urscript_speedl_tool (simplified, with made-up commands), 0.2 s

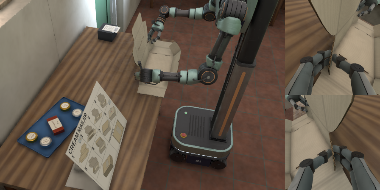R 118 1105 1673, -38 62 -69, -76 21 61, 0, tips 0 -8 145, 12 6 145, -12 7 146. L 49 1106 1317, -8 62 78, 94 -22 27, 0, tips 0 5 145, 12 -8 146, -12 -10 146. Base. Camera 1944, 3 70 72, 100 -5 0

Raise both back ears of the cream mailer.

right: speedl(in_tool([0.007, -0.080, 0.005, -0.88, 0.00, 0.56]), a=5)
right: rq_move(255)
right: set_thumb([0.000, 0.000, 0.000])
right: set_index([0.000, 0.005, 0.003])
right: set_middle([0.000, 0.000, 0.000])
left: speedl(in_tool([0.009, 0.082, 0.007, 0.88, 0.00, -0.57]), a=5)
left: rq_move(255)
left: set_thumb([0.000, 0.000, 0.000])
left: set_index([0.000, 0.000, 0.000])
left: set_middle([0.000, 0.000, 0.000])
set_base([0.000, 0.000, 0.00])
